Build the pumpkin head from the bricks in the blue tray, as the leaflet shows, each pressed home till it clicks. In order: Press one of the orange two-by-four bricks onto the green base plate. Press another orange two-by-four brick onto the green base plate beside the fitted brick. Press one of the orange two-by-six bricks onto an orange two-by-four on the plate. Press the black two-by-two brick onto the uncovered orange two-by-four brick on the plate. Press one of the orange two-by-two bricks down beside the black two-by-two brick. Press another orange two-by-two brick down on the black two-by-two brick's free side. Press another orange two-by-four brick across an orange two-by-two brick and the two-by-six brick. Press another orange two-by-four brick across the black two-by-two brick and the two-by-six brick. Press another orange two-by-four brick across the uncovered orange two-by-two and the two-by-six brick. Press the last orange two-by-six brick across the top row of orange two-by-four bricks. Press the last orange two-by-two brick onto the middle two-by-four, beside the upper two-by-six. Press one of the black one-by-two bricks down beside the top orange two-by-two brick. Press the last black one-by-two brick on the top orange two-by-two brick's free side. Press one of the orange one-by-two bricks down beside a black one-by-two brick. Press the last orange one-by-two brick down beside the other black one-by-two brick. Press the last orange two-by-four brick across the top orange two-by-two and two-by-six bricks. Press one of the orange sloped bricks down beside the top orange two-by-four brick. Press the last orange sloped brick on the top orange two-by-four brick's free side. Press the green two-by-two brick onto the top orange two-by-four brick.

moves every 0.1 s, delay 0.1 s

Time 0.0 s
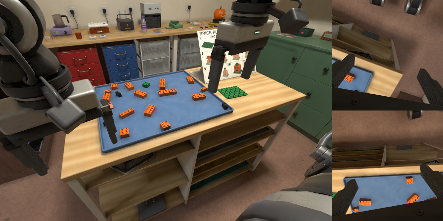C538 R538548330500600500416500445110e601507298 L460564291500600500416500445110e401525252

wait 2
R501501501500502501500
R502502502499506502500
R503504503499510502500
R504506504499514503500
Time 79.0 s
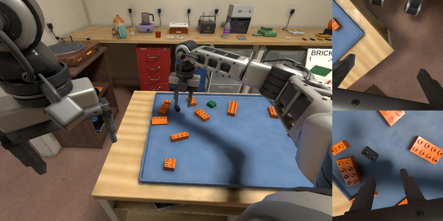C538 R514598377500600499596500471044e567548329 L460563291500600500416500445110e401525252

R462508515501502501500
R477511510
R491512505
R498508501500500500500
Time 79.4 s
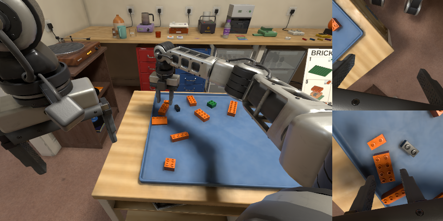C538 R498601384500600500595500469044e549549333 L460563291500600500416500445110e401525252

R500503500
hold
hold
R500504500
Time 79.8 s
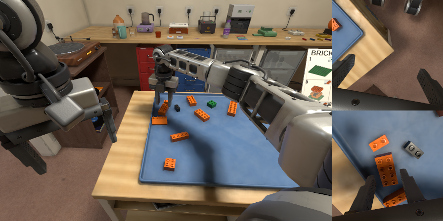C538 R497604384500600500595500469044e547550333 L460563291500600500416500445110e401525252

R500509500
R500513500
R500514501
R499512501
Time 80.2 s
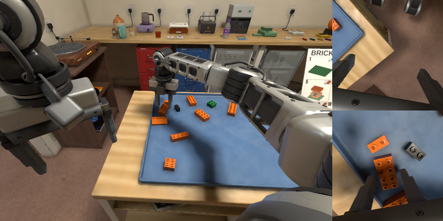C538 R497607384500600500595500469044e547551332 L460563291500600500416500445110e401525252

R500509500
R500505500501500500500
hold
hold
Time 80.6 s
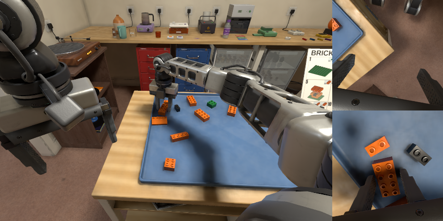C538 R497611384500600500595500469044e547553332 L460563291500600500416500445110e401525252

R500500500500500500460
R500500500500500500460
R500500500500500500465
hold
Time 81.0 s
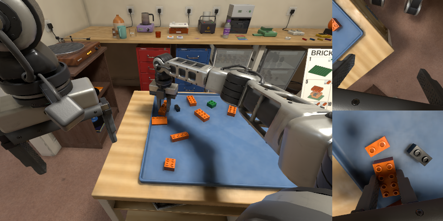C538 R497611384500600501595500469031e547553332 L460563291500600500416500445110e401525252

R500498500
R500490500
R500481500
R503477499
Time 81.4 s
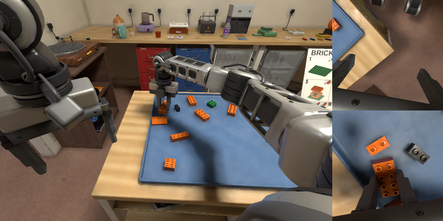C538 R497608384500600501595500469031e547552332 L460563291500600500416500445110e401525252

R510478497
R524482492499499500500
R537487486
R546493483500498500500
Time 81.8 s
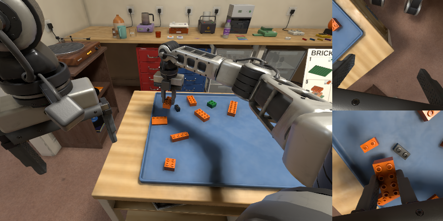C538 R504599382500600500595500470031e554549332 L460563291500600500416500445110e401525252

R549496482
R549497482499498500500
R549498482
R550498482499498500500
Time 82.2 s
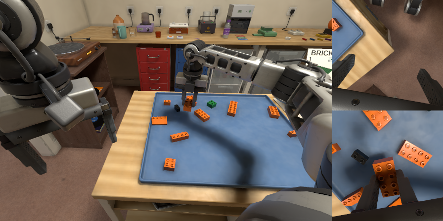C538 R525597374500600501596501472031e576547326 L460563291500600500416500445110e401525252

R550497482
R549498482500499500500
R549498482500498499500
R550498482
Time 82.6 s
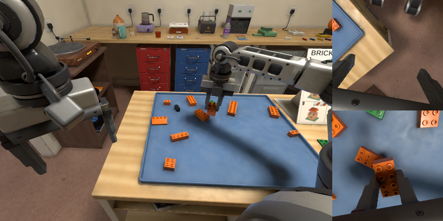C538 R547597366500600501597501474031e594542314 L460563291500600500416500445110e401525252

R550498482499499500500
R550498482499498500500
R549497482500498500500
R549497482500498500500e518485466
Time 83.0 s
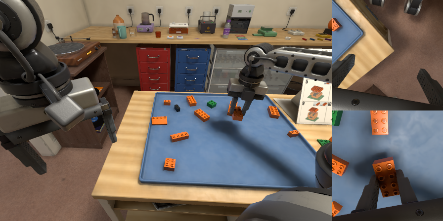C538 R569596358500600500597500477031e607534300 L460563291500600500416500445110e401525252

R550498482
R549498482500499500500
R550497482500498499500
R550497482
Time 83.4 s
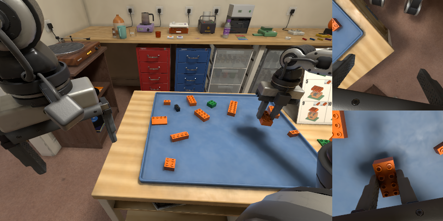C538 R588594351500600500598500479031e614527284 L460563291500600500416500445110e401525252

R549498482499499500500
R549498482500498500500e504494477
R550497482500498500500e504498478
R550497482500498500500e503500482
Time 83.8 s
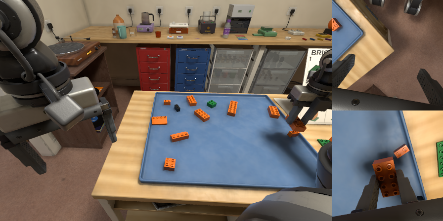C538 R613593342500600500598500482031e616522273 L460563291500600500416500445110e401525252

R550498482
R549498482500498499500
R548499483
R543502485500499499500
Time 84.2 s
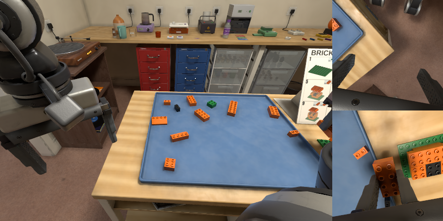C538 R635592334500600500599500484031e617522266 L460563291500600500416500445110e401525252

R535506487500499500500
R521509492
R508511498500499499500
R501507500
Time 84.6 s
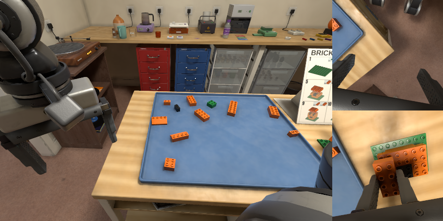C538 R647595329500600500599500485031e618524265 L460563291500600500416500445110e401525252

R500502500
hold
R500500500
R500501500
R499505500499500501500
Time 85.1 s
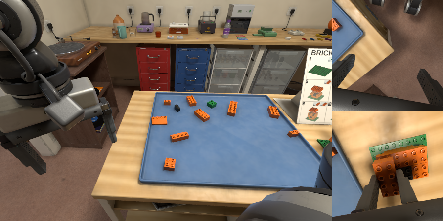C538 R648597329501600500599499486031e618524266 L460563291500600500416500445110e401525252

R499509500e501507503
R500509500
R500506500
R500504500
